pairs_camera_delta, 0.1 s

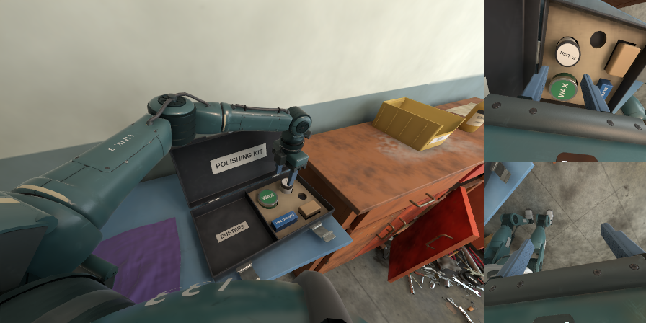R 405 120 226, 0 75 66, 100 6 -7, 110. L 144 49 596, 1 75 66, 46 58 -67, 54. Base. Head 20 41. Camera 532, 0 -75 -66

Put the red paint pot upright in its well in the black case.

R: position x=+0 y=+0 z=+0 | L: position x=-40 y=-13 z=-39 rotation rx=-0.3 ry=-0.1 rz=+0.1 | base forward=+0 left=+0 turn_left=+0.0 | head pan=-0.1 tilt=+0.0
